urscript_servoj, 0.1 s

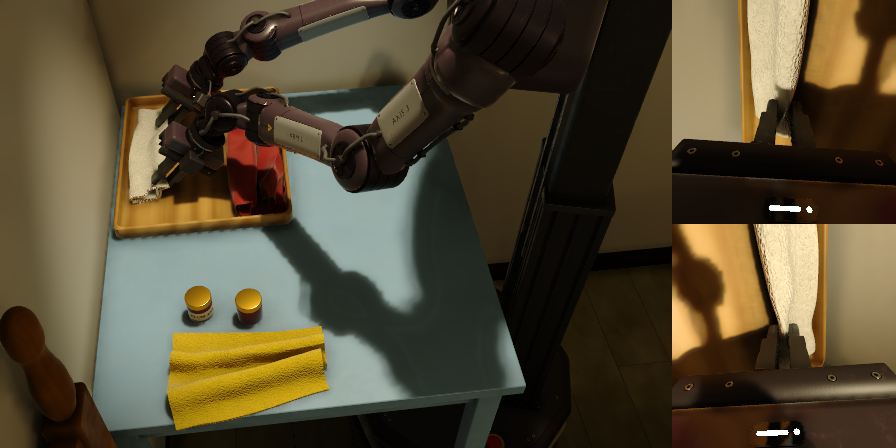R joints 24 11 -27 58 -13 -32 -64, 670 -129 33, 65 19 -74, 72 16 67, 9. L joints 28 -4 -53 50 31 -49 -46, 626 25 31, 65 18 -74, -70 -23 -67, 14. Torso joints 840. Base. Camera 152 954 1039, 10 -65 -75, -99 -16 0
servoj([0.4116, 0.1885, -0.4641, 1.0205, -0.2195, -0.5579, -1.1145]) # right
rq_move(233) # right
servoj([0.4855, -0.0743, -0.9276, 0.8705, 0.5364, -0.8595, -0.8062]) # left
rq_move(223) # left
set_torso([0.840])
set_base([0.000, 0.000, 0.0000])

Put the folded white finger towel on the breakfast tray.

servoj([0.4143, 0.1875, -0.4668, 1.0193, -0.2165, -0.5629, -1.1157]) # right
rq_move(237) # right
servoj([0.4861, -0.0732, -0.9268, 0.8713, 0.5361, -0.8609, -0.8072]) # left
rq_move(230) # left
set_base([0.000, 0.000, 0.0001])
